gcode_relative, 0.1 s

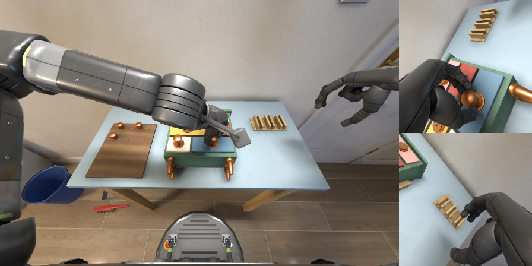R 381 -344 230, 0 0 -100, 94 33 0, 55, tips 15 12 125, 24 81 125, 6 82 125, -10 40 66, -22 39 59. L 367 -43 137, 0 1 -100, -80 60 0, 30, tips 15 -25 124, 24 -70 125, 7 -70 126, -10 -40 66, -22 -39 60. Base. Head 0 46. Camera 132 -1 470, 60 0 -80, 0 -100 0

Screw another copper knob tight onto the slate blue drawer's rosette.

T1 G91 G1 X0.0 Y0.0 Z0.0 A0.0 B0.0 C0.0 S54.7
T2 G91 G1 X0.2 Y-0.4 Z0.1 A-0.1 B-0.2 C11.7 S30.4
